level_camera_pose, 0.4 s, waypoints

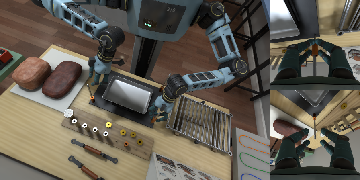R -107 516 334, -32 94 -13, 34 -1 -94, 29, tips 19 -23 131, 19 22 131, -19 23 131, -19 -23 131. L 193 644 218, -17 94 -29, 87 0 -50, 0, tips 19 8 130, 19 -7 128, -19 -15 131, -19 15 131. Base. Camera 744, 11 87 49, 99 -13 0
R473629333468594487534499406029t500500500i500500500m500500500r500500500 L548661304483594471587500450000t500500500i500500500m500500500r500500500 B500500500

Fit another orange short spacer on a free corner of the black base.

L548673305483594470587500450003t500503500i500497501m500505498r500495498
